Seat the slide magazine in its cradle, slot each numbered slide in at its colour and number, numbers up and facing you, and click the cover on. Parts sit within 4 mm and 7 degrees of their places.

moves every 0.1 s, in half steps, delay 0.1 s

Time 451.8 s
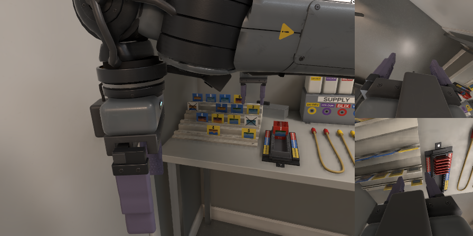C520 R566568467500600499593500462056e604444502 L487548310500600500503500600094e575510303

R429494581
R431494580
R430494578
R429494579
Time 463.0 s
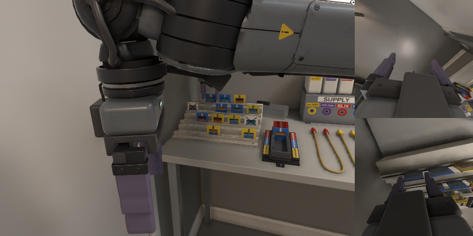C520 R534575515500600500592500461055e584452496 L487548310500600500503500600094e575510303

hold
hold
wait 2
R500498500
R500486500
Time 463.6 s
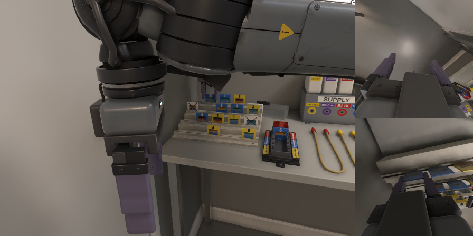C520 R534574515500600500592500461049e584452496 L487548310500600500503500600094e575510303

R501470497
R507446491
R516432475500498500500
R535446449
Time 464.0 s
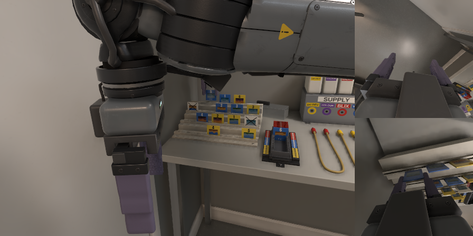C520 R535568514500600500592500461049e588448498 L487548310500600500503500600094e575510303

R551474422
R559498411
R561510410
R558516409
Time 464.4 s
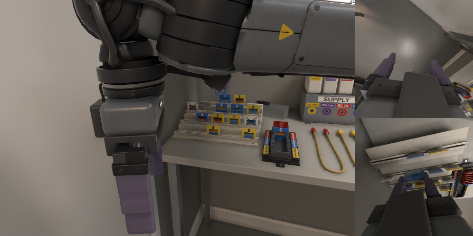C520 R545560499500600500593500462049e601442502 L487548310500600500503500600094e575510303

R560516408
R560516408
R561516410
R559516411
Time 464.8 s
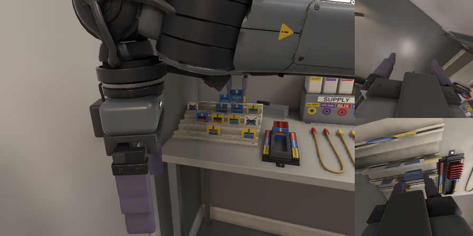C520 R558564478500600500593500462049e605442503 L487548310500600500503500600094e575510303

R558516409
R560516408
R560516408e469522492
R557520411
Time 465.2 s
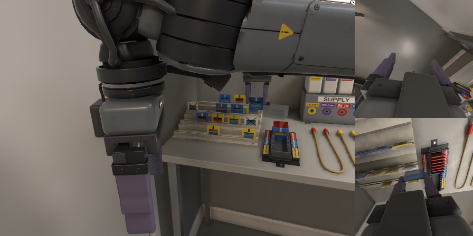C520 R571567458500600500593500462049e604445502 L487548310500600500503500600094e575510303

R553530417
R545550435
R529566456
R513556478
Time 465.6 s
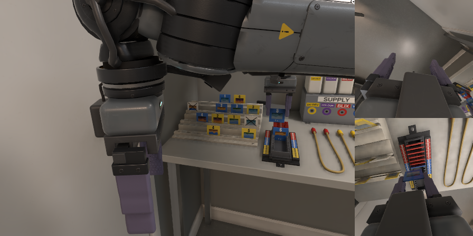C520 R583575440500600500593500462049e594454498 L487548310500600500503500600094e575510303

R506536494
R501518502
hold
hold
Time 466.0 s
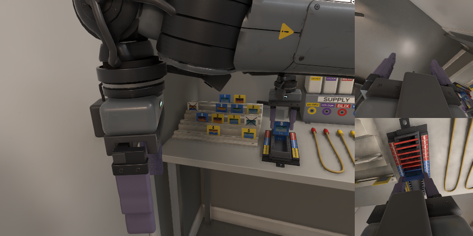C520 R585584438500600500593500462049e590461495 L487548310500600500503500600094e575510303

hold
R500500500
R500504500
R500512500
R500520500
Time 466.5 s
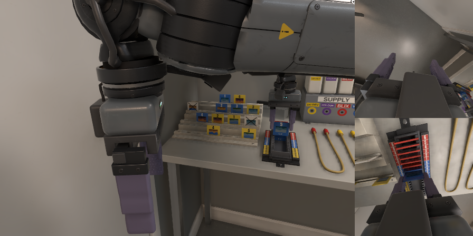C520 R585584438500600500593500462049e590461495 L487548310500600500503500600094e575510303

R500524500e487512492
R500524500e484512491
R500518500
R500512500
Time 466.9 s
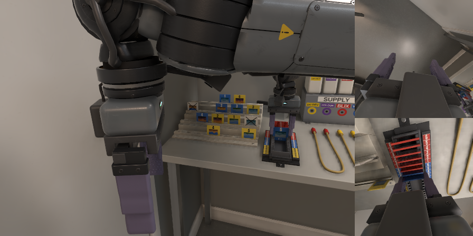C520 R585589438500600500593500462049e587464493 L487548310500600500503500600094e575510303

hold
R500502500
hold
hold
hold
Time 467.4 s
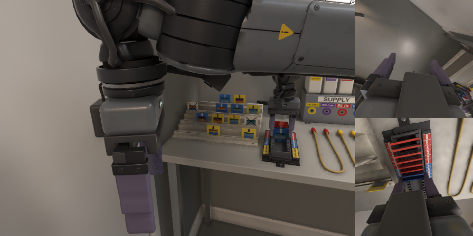C520 R585590438500600500593500462049e587465492 L487548310500600500503500600094e575510303

hold
R500502500500502500507
hold
R500502500500500500500
hold
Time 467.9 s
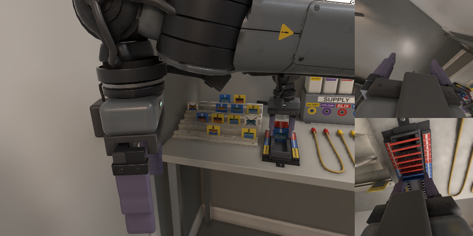C520 R585590438500600500592500461049e587465492 L487548310500600500503500600094e575510303

hold
hold
R500498500
R500490500
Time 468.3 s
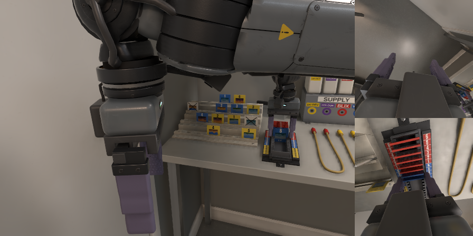C520 R585591438500600500592500462056e587465492 L487548310500600500503500600094e575510303

R500476500
R499452503
R493430505
R474426518
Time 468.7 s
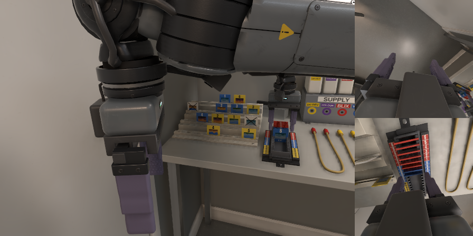C520 R585583438500600500592500462056e589461495 L487548310500600500503500600094e575510303

R450436533
R429460545
R417486553
R414502557
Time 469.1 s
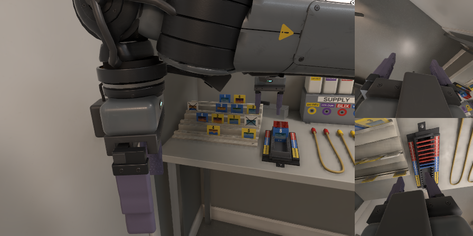C520 R572571446500600500592500462056e594451499 L487548310500600500503500600094e575510303

R412506557
R412506557
R412506557e467496491
R414508557
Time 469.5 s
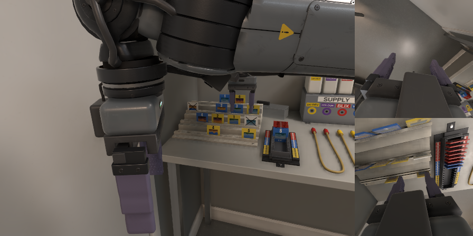C520 R553572459500600500592500462056e590450498 L487548310500600500503500600094e575510303

R412506557
R414506557
R414506557
R419508553
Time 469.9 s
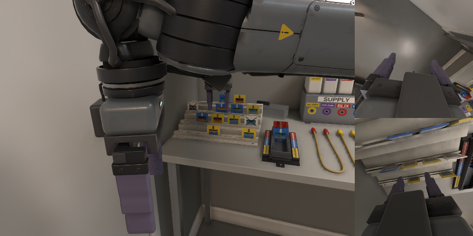C520 R534574471500600500592500462056e582451495 L487548310500600500503500600094e575510303

R427510545
R451516530
R478522514
R496518506
